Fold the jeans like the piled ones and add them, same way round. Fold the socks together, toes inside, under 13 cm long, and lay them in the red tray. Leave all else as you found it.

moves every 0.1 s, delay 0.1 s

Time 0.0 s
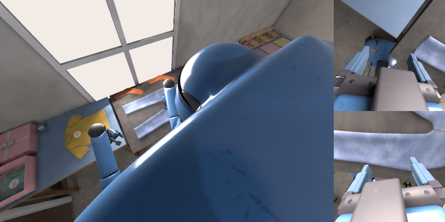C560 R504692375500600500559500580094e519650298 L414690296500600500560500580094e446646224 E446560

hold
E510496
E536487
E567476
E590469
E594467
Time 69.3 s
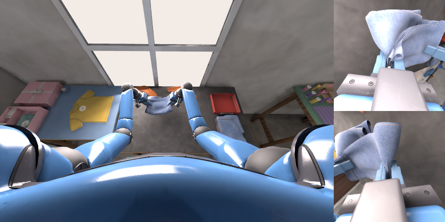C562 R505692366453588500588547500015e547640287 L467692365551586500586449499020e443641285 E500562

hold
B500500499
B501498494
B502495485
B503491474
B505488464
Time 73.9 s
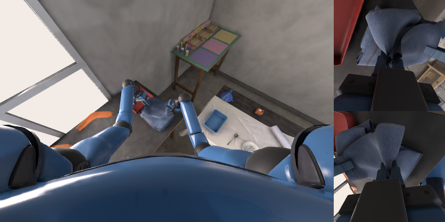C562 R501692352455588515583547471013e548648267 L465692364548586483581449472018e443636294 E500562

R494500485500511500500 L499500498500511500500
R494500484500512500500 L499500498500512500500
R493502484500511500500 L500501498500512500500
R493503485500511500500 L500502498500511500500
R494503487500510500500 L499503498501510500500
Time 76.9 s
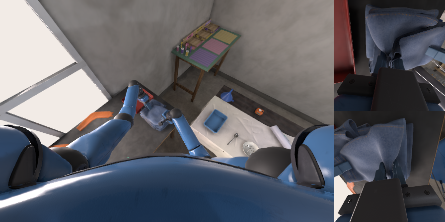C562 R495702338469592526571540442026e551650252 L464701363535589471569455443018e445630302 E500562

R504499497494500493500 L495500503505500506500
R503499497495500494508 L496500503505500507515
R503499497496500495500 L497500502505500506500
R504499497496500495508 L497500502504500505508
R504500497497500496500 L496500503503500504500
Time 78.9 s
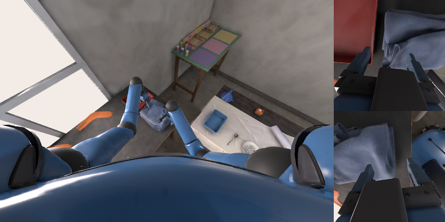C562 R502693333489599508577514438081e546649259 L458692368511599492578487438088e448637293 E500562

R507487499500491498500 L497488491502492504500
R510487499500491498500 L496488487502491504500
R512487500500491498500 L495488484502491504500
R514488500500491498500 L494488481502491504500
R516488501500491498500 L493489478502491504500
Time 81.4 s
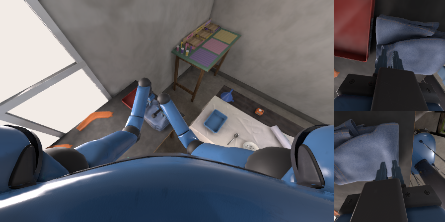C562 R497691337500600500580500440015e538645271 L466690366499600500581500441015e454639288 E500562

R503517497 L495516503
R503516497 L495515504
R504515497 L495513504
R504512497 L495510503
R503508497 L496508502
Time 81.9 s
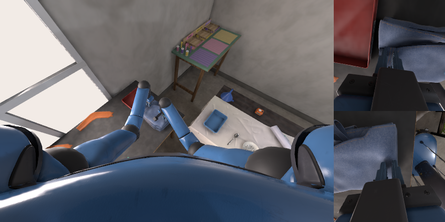C562 R498699336500600500580500441015e540646268 L463698369499600500581500441015e453639289 E500562

R502504498 L497505502
R501502499
hold
R501500500499500500505 L499500501500500500505
R501494500500499501500 L499495500500499500500
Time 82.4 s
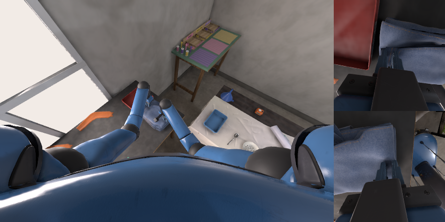C562 R499701336500600500580500441015e540647267 L462700369500600500581500441015e452638290 E500562

R500486500501498502510 L498489499500498500510
R500481499501497502500 L498483498501498500500
R500478500502497501506 L498480496500498500508
R502479500502496501500 L498482495500496500500
R505482499501495502506 L497484494501494501507
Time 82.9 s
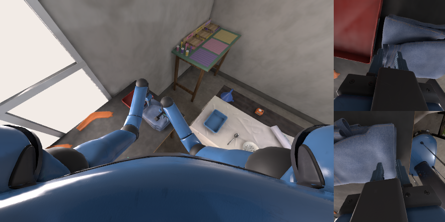C562 R499692335497600503583504444031e541647266 L461692368500600500583500444031e452639289 E500562

R509485499501494502500 L497486491501494501500
R513486499502494501506 L497486489500494501506
R518487499502494501500 L497487486500494501500
R521488499501494501507 L497488484501494501506
R523489499502494501500 L496489482501494501500
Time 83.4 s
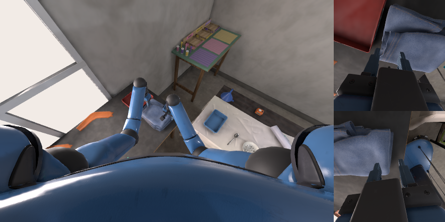C562 R507684335494600505589508455049e544648264 L460684362498600502589503454049e451641284 E500562

R523491498502494501500 L496490483500494501500
R515495499 L497494489500496500500
R505499500500499500500
hold
hold
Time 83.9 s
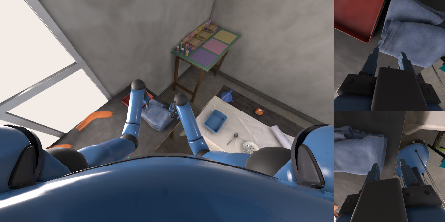C562 R514681335492599507591510461050e548649261 L458681357497600503592504461050e450644279 E500562

hold
hold
B500501502
B498504509
B496508519
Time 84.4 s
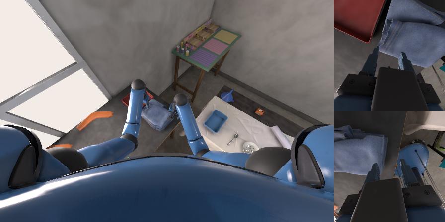C562 R514681335492599507591510461050e547649261 L458681357497600503592504461050e450644279 E500562

B495512530
B493515540
L498500499 B491519548
L499500499500500500500 B490522555
B489524563
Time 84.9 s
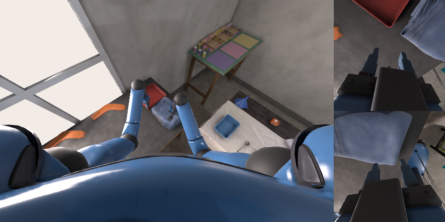C562 R514681334492599506591510461050e549649260 L458681356497600502592504461050e453644280 E500562

L500499499 B487526569
B486527573
B485529576
B484530578
R500499499 B485530579
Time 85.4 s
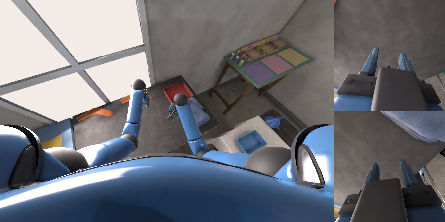C562 R514681334492599506591510461050e550649260 L458681356497600502592504460050e454644280 E500562

B485529577
B486528574
B486526571
B488525566
B489523560
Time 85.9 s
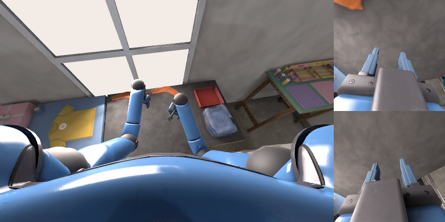C562 R514681334492599506591510461050e550649260 L458681356497600502592503461050e454644280 E500562

B491520552
B492517544
B494513535
B496509525
B498506514
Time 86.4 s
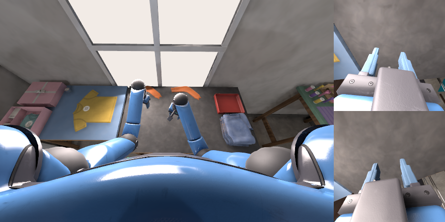C562 R515681335492599507591510461050e549649261 L459681357498600502592503460050e453644279 E500562

hold
hold
R496494515501502499500 L494494515502497499500
R490487529502505498500 L487487529504494498500
R486485534502506498500 L483485535505492498500
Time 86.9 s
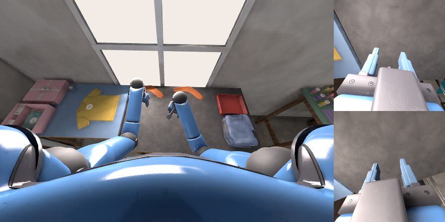C562 R512679339493599508591509459050e546648264 L456679361498600505593503463050e450643281 E500562

R486486534502505497500 L482486536505492498500
R488485533503505497500 L482485535505493498500
R488484532503506498503 L484484534506493498503
R489484532503506498500 L485484533506492499500
R489485533503505498500 L484485533505492499500
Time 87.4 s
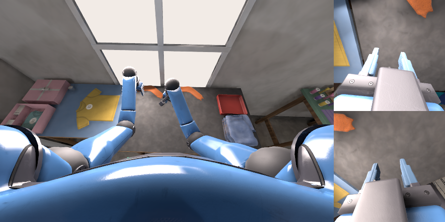C562 R506671357499599512586507449050e538642280 L447671380501599514597502478052e447636294 E500562

R488485533503505498500 L483485534505493498500
R487485533503506498500 L483485534505493498500
R487485533503506498500 L483485534506492498500
R488485533503505498500 L484485534506492498500
R489485532503505497500 L484485533505493498500
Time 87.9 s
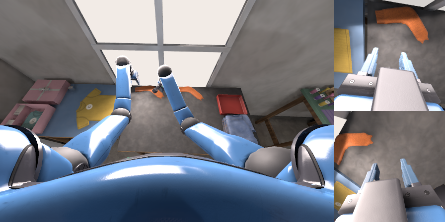C562 R499663376505598517580506441053e530631296 L438663399502597523600500492053e443626307 E500562

R488484532503506497500 L484484534505493498500
R488484533503506498503 L484484534505493499500
R488485533503505498500 L483484534506492499500
R488485533503505498500 L483485534506492498500
R489485530503505498500 L485486531505493498500
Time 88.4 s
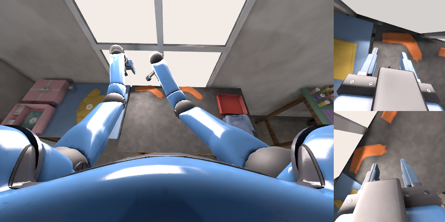C562 R493655394512597520574505433053e522614310 L429655418501595533600497507053e438611319 E500562

R493491518502503499500 L491490518503496499500
R498497505 L497496505
hold
hold
L501499500
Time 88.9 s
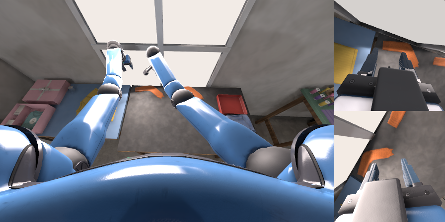C562 R490652401514597522571505430056e518602317 L425652425500593536599495512053e436602325 E500562

hold
R499500500
hold
hold
hold
hold
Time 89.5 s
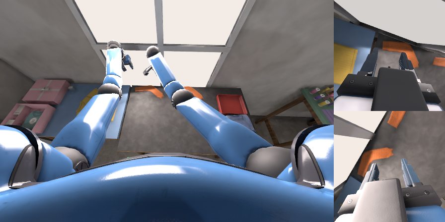C562 R490652401514597522571505430056e518602317 L426652425500593536599495511053e436602325 E500562

hold
R499499499 L499499499
hold
hold
hold
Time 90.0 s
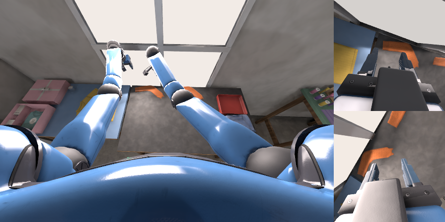C562 R490652401514597522571505430056e518602317 L425652425500593536599495511053e436602325 E500562

R501500500 L500501500
R501504500e500505500 L500505500e500506499
R500510500e500511500 L500509500e500512499
R500515500e500515500 L500514500e500517499
R500518500e500519500 L500518500e500519500
R500522500e500521499 L500523500e500522499
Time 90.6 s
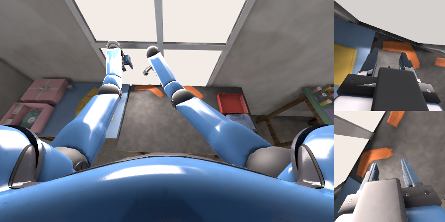C562 R490652401514597522571506430056e518602317 L425652425500593536599495511053e436602325 E500562

R500526500e500522499 L501527500e500523499
R500526500e500522499 L501526500e500523499
R500523499e500522499 L500523499e500523499
R500521499e500522499 L500521499e500522499
R500520499e500521500 L500520500e500521500
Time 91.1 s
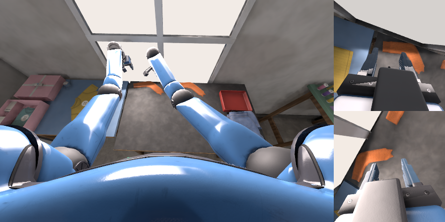C562 R490654401514597522571505430056e518602316 L425653425500593536599495511053e436602324 E500562

R500520500e500521500 L500520500e500521500
R500521500e500521500 L500521500e500522500
R500521500e500522500 L500521500e500522499
R500521500e500522500 L500521499e500523499
R500522500e500522500 L500522499e500523499
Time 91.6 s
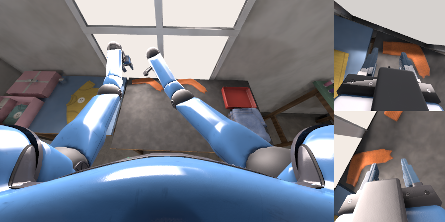C562 R490654401514597522571506430056e518602317 L425653425500593536599495511053e436602325 E500562

R500522499e500522500 L500522500e500522500
R500522499e500522499 L500521500e500522500
R500520500e500521500 L500520500e500522500
R500521500e500522500 L500521500e500522500
R500521500e500522500 L500521500e500522500
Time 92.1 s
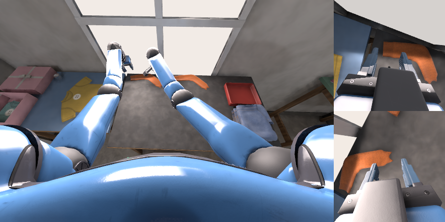C562 R490654401514597522571505430056e518602317 L425653425500593536599495511053e436602325 E500562

R500522500e500522500 L500522500e500523499
R500521500e500522500 L500521499e500523499
R500517499e500522500 L500517499e500522499
R500512499e500518500 L500512500e500518500
R500507499e500510500 L500506500e500510500
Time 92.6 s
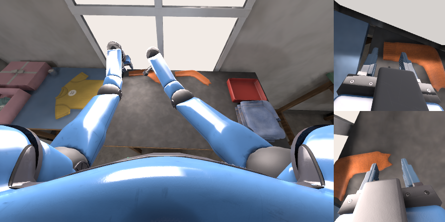C562 R490653401514597522571506430056e518602317 L425653425500593536599495511053e436602324 E500562

hold
hold
hold
L500501500
hold
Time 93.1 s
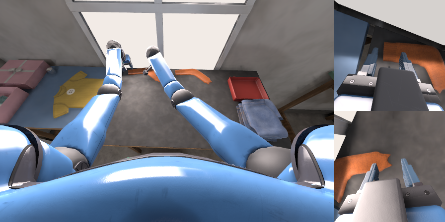C562 R490652401514597522571506430056e518602317 L425651425500593536599495511053e436602325 E500562

R500502501 L500502500
R499507502501500499500 L500507500501499500500
R497511503 L499512499
R496512503501500499500 L499513499500498500500
R497511502501500499500 L499512500
